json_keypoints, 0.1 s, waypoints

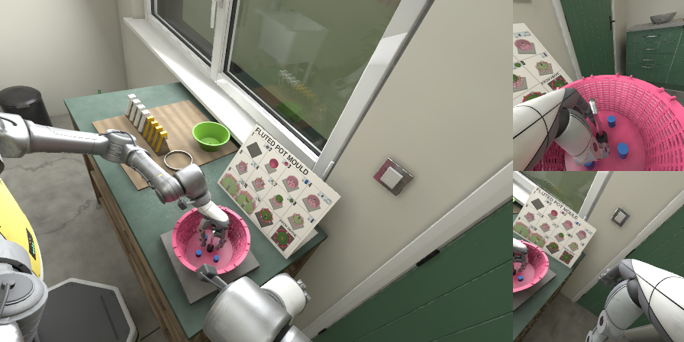R 449 -463 333, 0 0 -100, 100 0 0, 104, tips 9 -10 133, 25 112 135, 6 113 135, -11 113 131. L 535 -180 57, -30 -29 -91, -71 70 2, 18, tips 15 -27 134, 16 -74 135, 7 -48 76, -11 -44 69. Base. Camera 237 -513 867, 55 46 -70, 77 -60 22
{"right": {"points": [449.7, -462.7, 452.8, 387.6, -462.7, 333.0, 511.3, -462.6, 332.7], "thumb": [8.8, -10.0, 133.1], "index": [24.9, 112.3, 134.9], "middle": [6.5, 112.7, 135.3], "ring": [-11.4, 113.1, 131.3]}, "left": {"points": [570.6, -145.4, 166.7, 521.1, -166.5, 57.8, 548.0, -192.9, 57.2], "thumb": [14.7, -26.9, 134.4], "index": [16.5, -74.1, 135.5], "middle": [6.8, -47.6, 75.8], "ring": [-10.7, -44.0, 69.3]}, "base": [0.0, 0.0, 0.000]}

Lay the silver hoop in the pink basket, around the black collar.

{"right": {"points": [449.4, -463.0, 452.7, 387.4, -463.1, 332.8, 511.1, -463.1, 332.7], "thumb": [8.8, -9.9, 133.1], "middle": [6.5, 112.7, 135.4]}, "left": {"points": [570.0, -144.6, 240.0, 521.0, -166.0, 130.9, 547.5, -191.8, 130.4], "thumb": [14.8, -27.2, 134.6], "index": [16.7, -73.4, 135.5], "middle": [6.8, -46.8, 79.3], "ring": [-10.7, -44.2, 69.5]}, "base": [0.6, -0.2, 0.000]}
